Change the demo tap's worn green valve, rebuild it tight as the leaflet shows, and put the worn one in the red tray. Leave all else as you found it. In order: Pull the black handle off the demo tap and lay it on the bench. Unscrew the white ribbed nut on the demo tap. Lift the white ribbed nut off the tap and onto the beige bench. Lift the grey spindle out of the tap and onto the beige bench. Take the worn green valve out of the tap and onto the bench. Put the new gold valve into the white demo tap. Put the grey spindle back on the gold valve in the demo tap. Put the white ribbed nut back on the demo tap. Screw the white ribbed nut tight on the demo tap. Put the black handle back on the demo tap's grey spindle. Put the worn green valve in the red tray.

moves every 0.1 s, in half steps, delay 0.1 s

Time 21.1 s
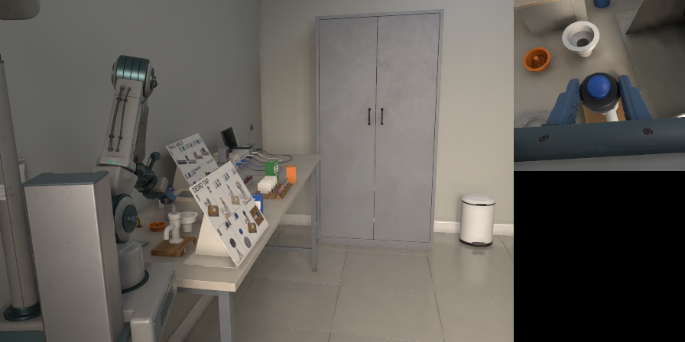C513 R421620660531564570592500460043e423510572

R447554419500508500500
R453562424500508500500
R459576435498508498500
R472592457498506498500
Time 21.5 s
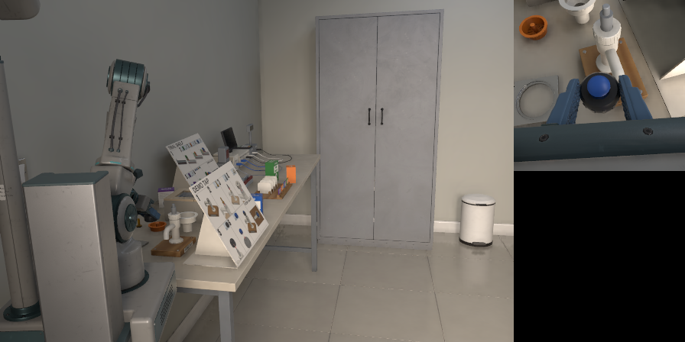C513 R410631643534564569589501455043e417514578

R484600475500506500500
R496598489500506500500
R501586494500506500500
R500562498
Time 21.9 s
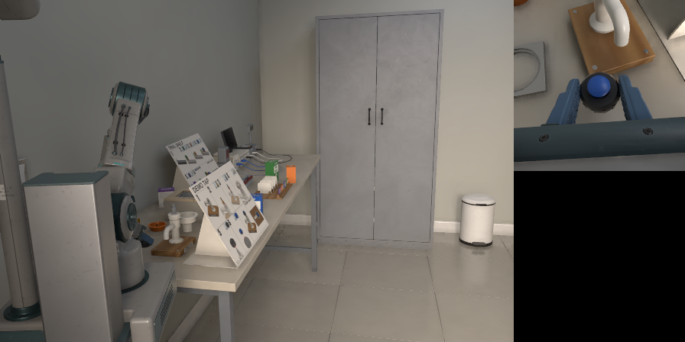C513 R406651637537564567587500451043e413531595

R500540500e512546530
R500526500e523536522
R502520498e522530517
R500512498e513518510
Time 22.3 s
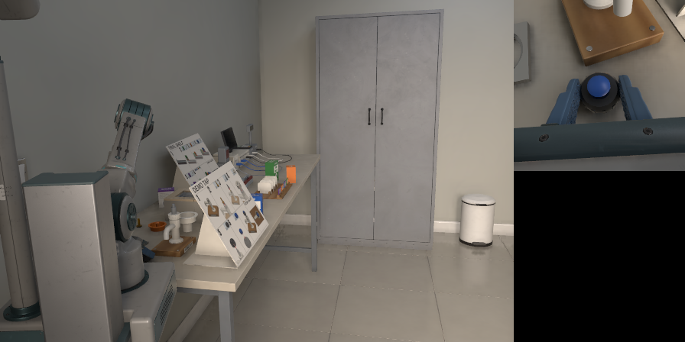C513 R406661637539564566586500449043e414542603

hold
hold
R500500500500500500500
hold
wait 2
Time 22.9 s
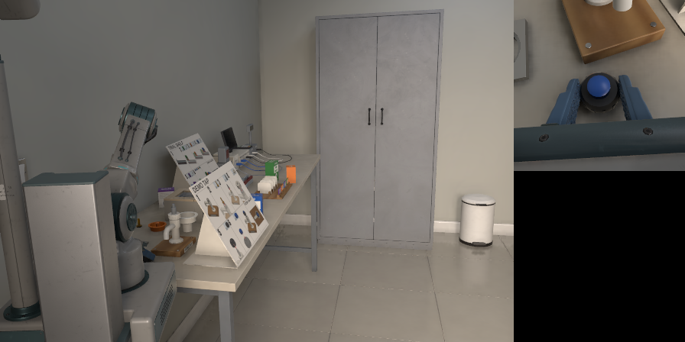C513 R406662637538564567586501450043e416544604

R500500500500500500519
hold
hold
hold
R500492500
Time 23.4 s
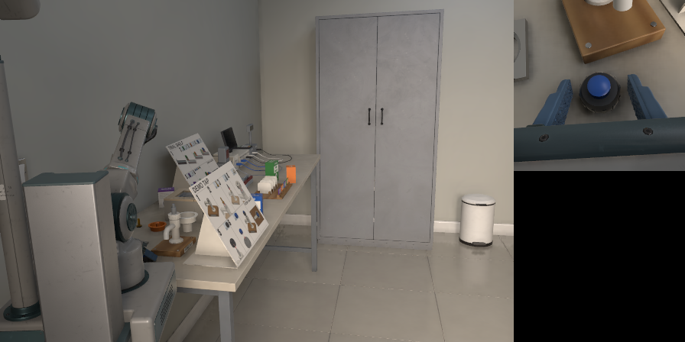C513 R406662637538564567586501450062e415544604

R498474498498500500500
R497450495
R495420491
R499400494500502502500
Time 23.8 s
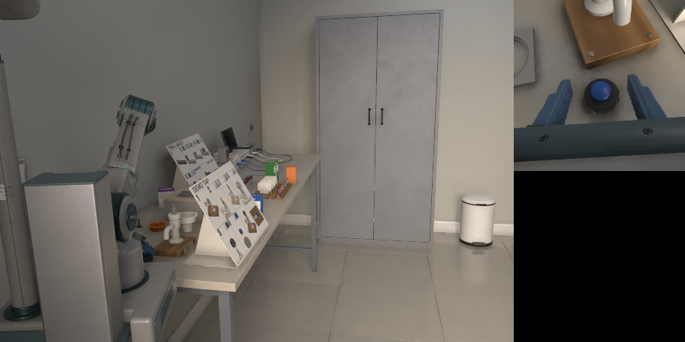C513 R406655636539564566586500450062e416538601

R508394501497502506500
R519408511491512519500
R528436518481532546500
R527458524476546563500
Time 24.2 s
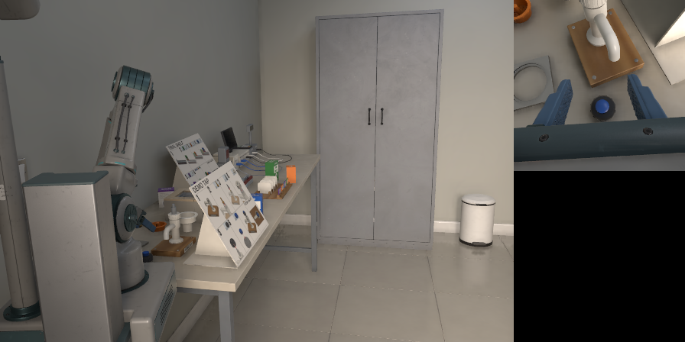C513 R408635637536571561583506444062e419517583

R524470528479546560500
R522480528481544546500
R522484528482542538500
R527484532480550539496e568522508
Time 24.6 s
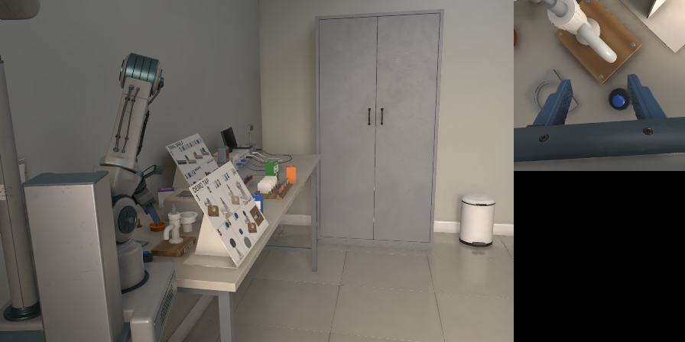C513 R414629642521590539553523418062e429509570

R534478546475572543500e581540526
R538476558469592544500
R530478569470602538500
R524480570476600527500
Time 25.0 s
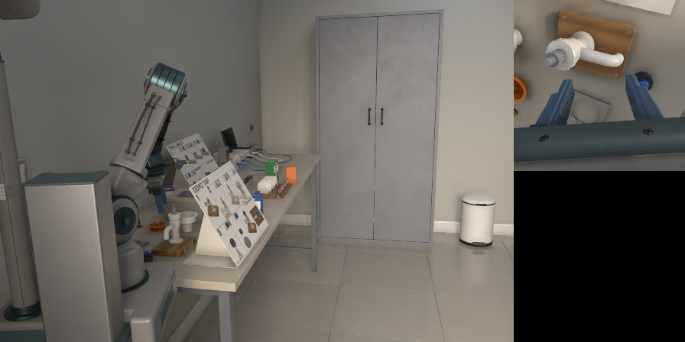C513 R421624653507599514494515401058e443517575

R519482563482588515500
R517488551489570508500
R510500530495550503500
R504506513498532500500
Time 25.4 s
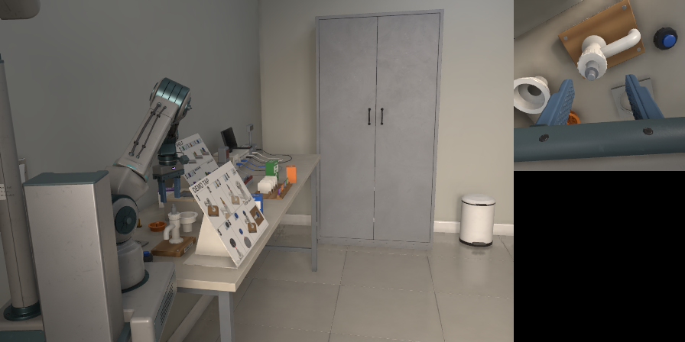C513 R426621665500600500439500421058e444527586

R501504504
hold
hold
R500500500500500500500
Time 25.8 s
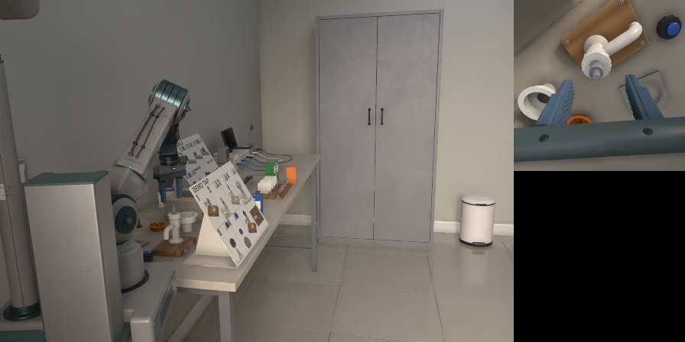C513 R426622666500600500431500427058e443528588

R500504500
R502518500
R506532499
R506546499
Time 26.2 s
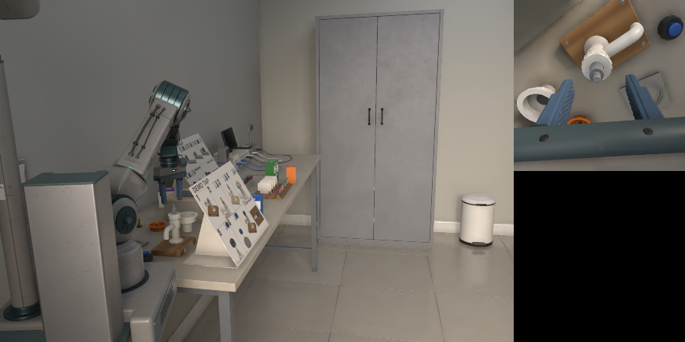C513 R426624666500600500431500427058e443529588

R506548499
R504542499
R502534500
R500528500
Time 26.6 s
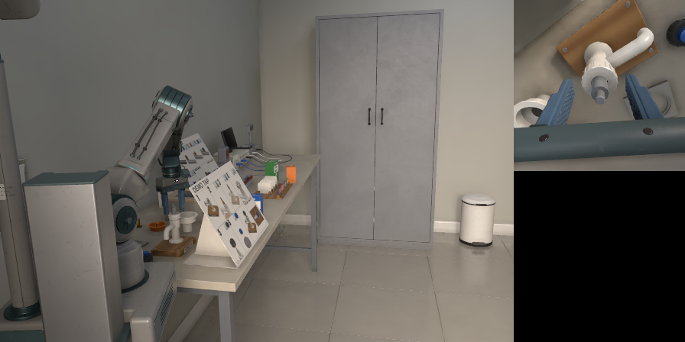C513 R427633666500600500431500427058e444532591

R500524500
hold
hold
R500498500500500500472
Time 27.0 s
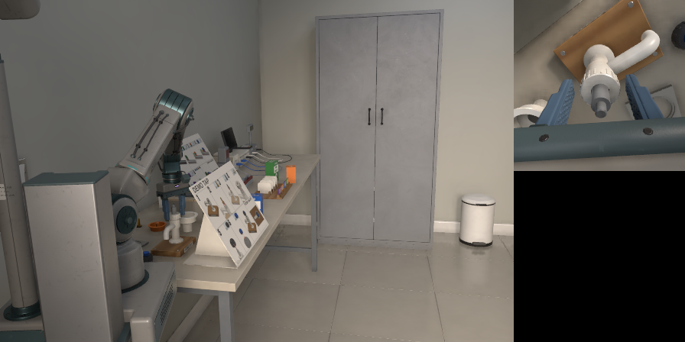C513 R427637666500600500431500427058e444535593

hold
hold
hold
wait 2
R500500500502468500500
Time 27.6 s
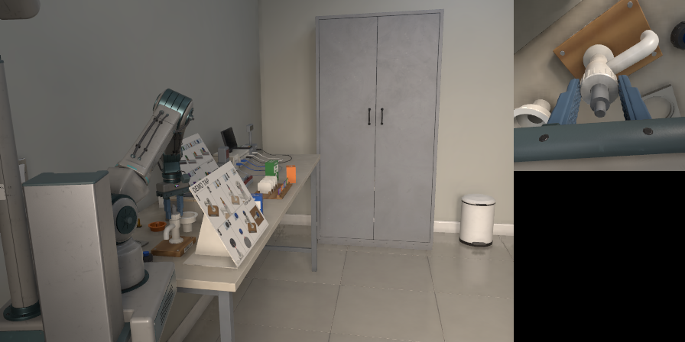C513 R427637666500600499431499427041e444535593

R500500500502432500500
R500500500502404500500e535520499
R500500500502392500500
R500500500502388500500
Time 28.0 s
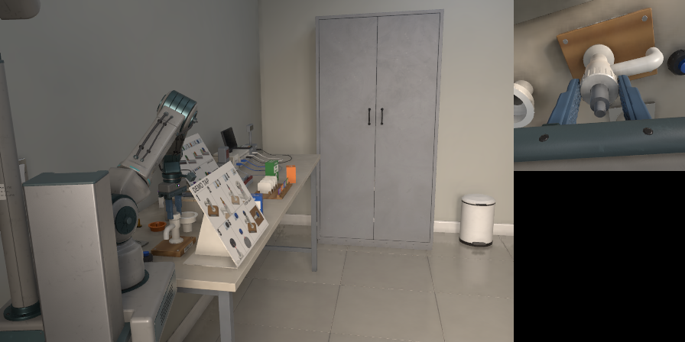C513 R427637666500600500467500406041e448537592

R500500498502386502500
R500500498502386502500
R500500498502386502500
R500500498502386502500
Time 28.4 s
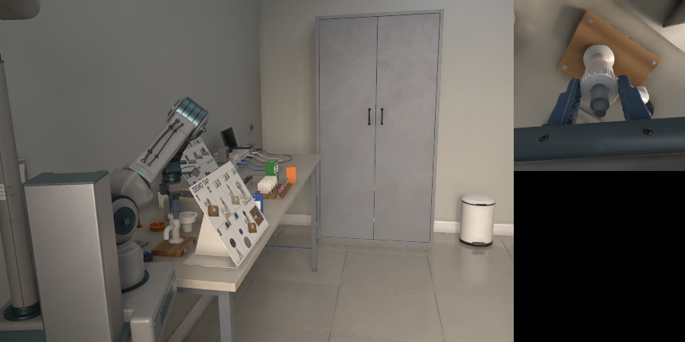C513 R427637666500600500547500412041e455542592

R501500496502386502500
R501500496502386502500
R501500496499386504500
R501500496499386504500
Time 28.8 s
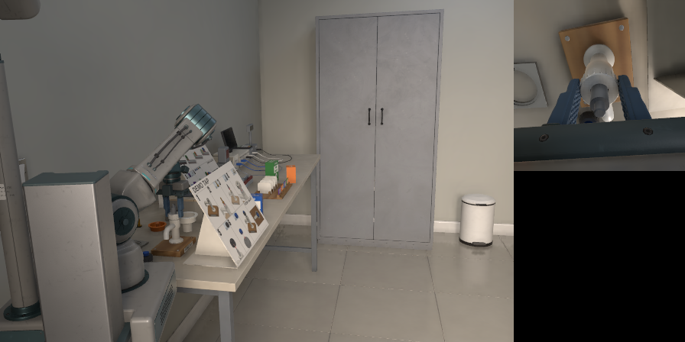C513 R427637666501600500597499475041e460546592

R501500494499386504500e531534499
R501500494499386504500
R503500494499386504500
R503502494498386502500
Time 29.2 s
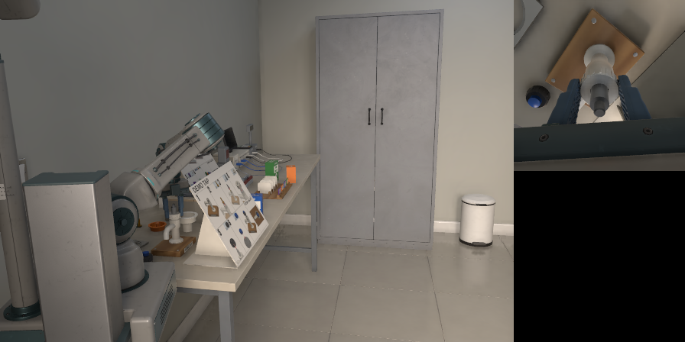C513 R427637666501600501583499555041e465553592

R503502494498386502500
R503502496498386502500
R503502496498386502500
R505502497498386502500
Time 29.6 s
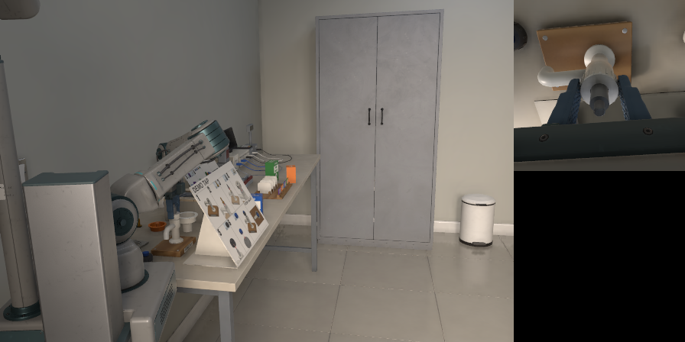C513 R427637666500600501515499599041e468558592

R505502497498386502500e514530500
R505502497500386500500
R504502499500386500500
R504502499500386500500
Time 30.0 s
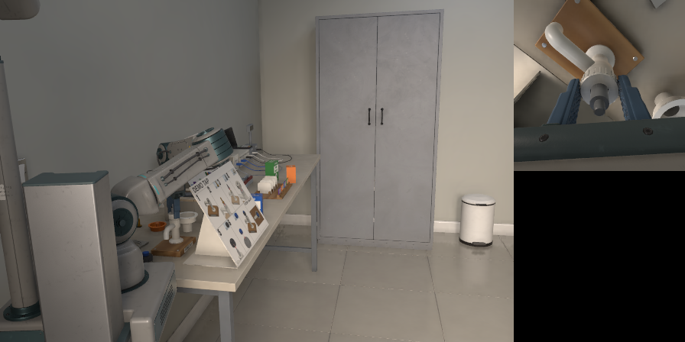C513 R427637666500600500437499578041e471563592

R502502498500388502500
R502502498500398502500e510524500
R502502498500416502500
R502502498500450502500
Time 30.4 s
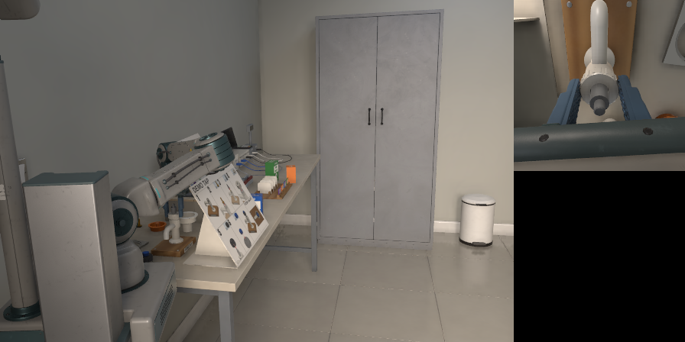C513 R427637666500600500400500509041e472567593

hold
hold
R502502498500500502500
hold
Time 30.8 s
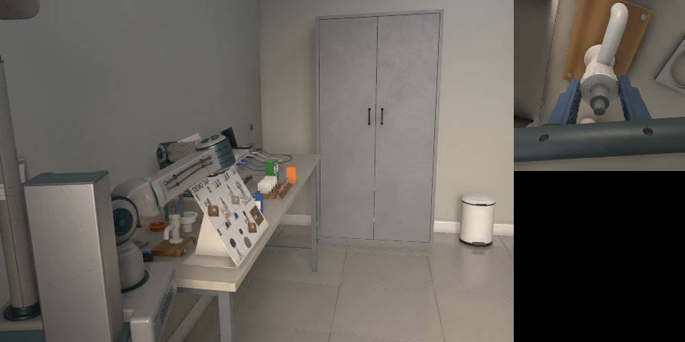C513 R427637666501600500401501487041e472568593

hold
R500502500
R500500500500502502515
R500500500500502502509
hold
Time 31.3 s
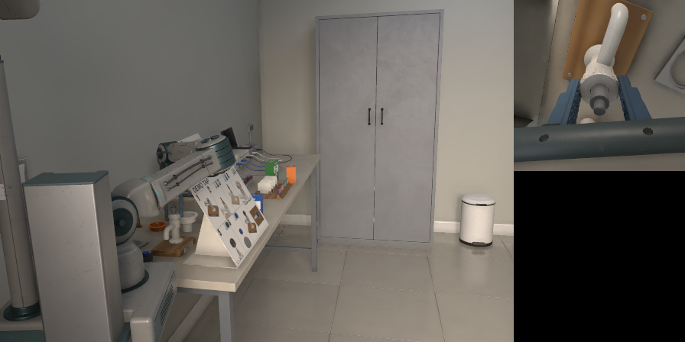C513 R427637666500600500401500487052e472568593

R498500500
R498500500500506500500
R500500500500532500500
R500500500500564500500
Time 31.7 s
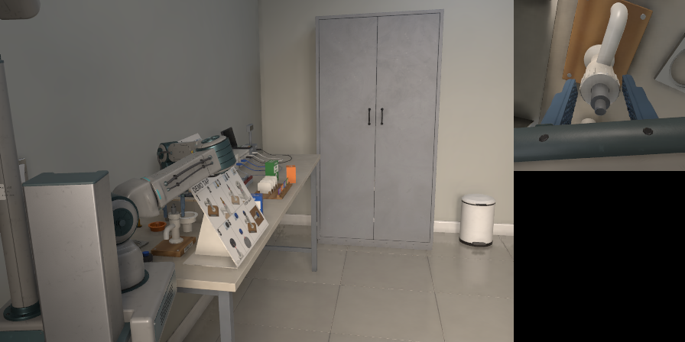C513 R427637666500600500401500489050e473568593

R500498500500592500500e496486499
R498498500498606498500
R500500500498612498500
R500500500500614498500e494482499
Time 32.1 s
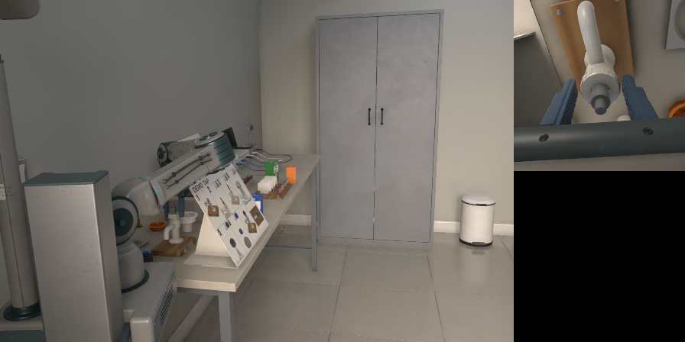C513 R427637666500600500412500547050e471565593

R502500498500616500500
R500500498500616500500
R500500500500614498500
R498500500500614498500
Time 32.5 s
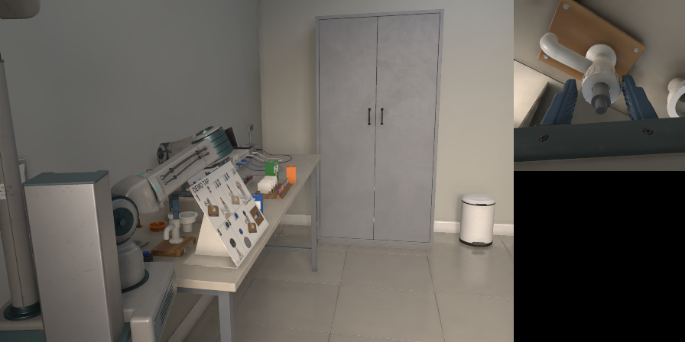C513 R427637666500600500476500597050e470561592

R500498500500614500500e490480499
R500500500500614500500
R502500500498614500500
R500498502498614500500
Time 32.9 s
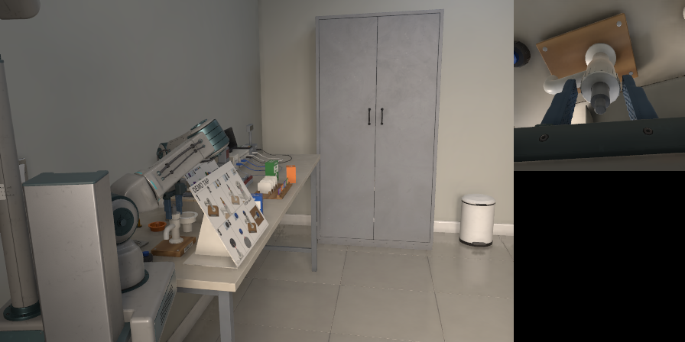C513 R427637666500600500556500583050e467555592

R500498500500614498500
R500500500500614498500
R500500500500614498500e482478499
R502500500500614500500
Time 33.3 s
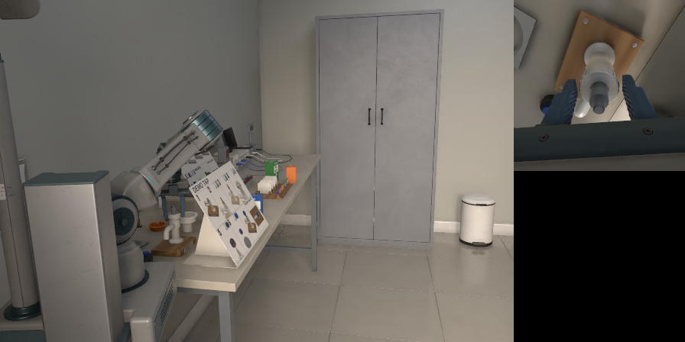C513 R427637666500600500599500515050e463549592

R500500500500614500500
R500498500498614498500
R500500500498614498500
R500500500500614500500
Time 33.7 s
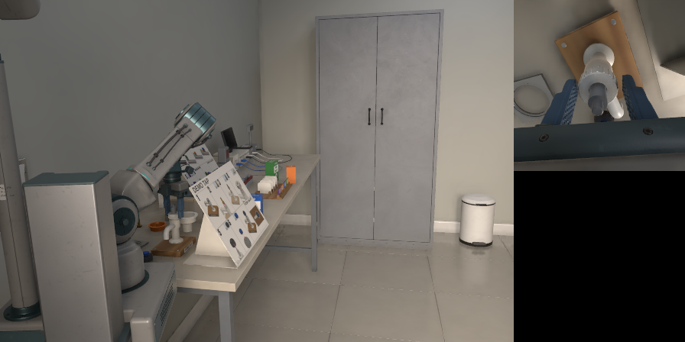C513 R427637666500600500577500437050e458544592

R500498498500614500500
R500498500498614500500
R500500502498614498500e471482502
R500500500498612498500
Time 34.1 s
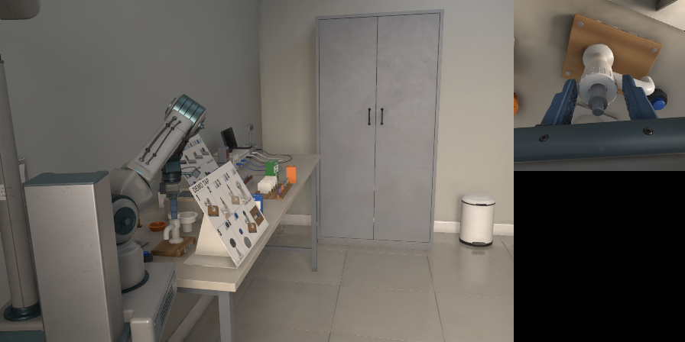C513 R427637666499600500505500400050e452539592

R500500498500600500500
R500500500500582500500
R500500500500550500500
hold
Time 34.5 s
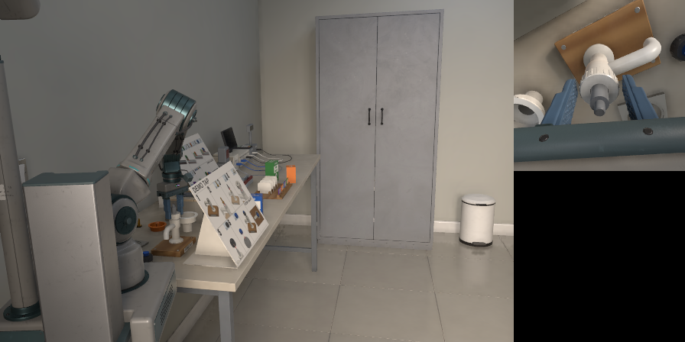C513 R427637666500600500437500422050e446535592

hold
R502498500500498500480
hold
R500500500
